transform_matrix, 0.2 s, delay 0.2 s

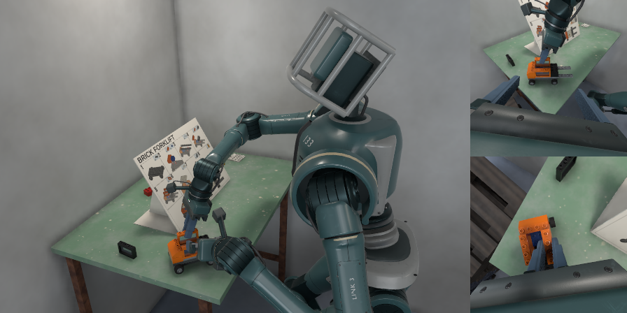R 469 68 90, 28 21 -94, 61 -80 0, 15. L 336 206 172, 51 -70 -49, -85 -48 -20, 110. Base. Camera 40 964 802, 26 -87 -43, -96 -28 -3
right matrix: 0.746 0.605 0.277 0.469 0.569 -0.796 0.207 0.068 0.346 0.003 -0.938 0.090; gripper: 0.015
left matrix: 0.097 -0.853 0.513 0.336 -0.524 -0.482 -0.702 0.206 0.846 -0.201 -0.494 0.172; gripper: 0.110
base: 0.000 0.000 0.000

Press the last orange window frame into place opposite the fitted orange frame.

right matrix: 0.746 0.605 0.277 0.469 0.568 -0.796 0.208 0.068 0.346 0.003 -0.938 0.083; gripper: 0.000
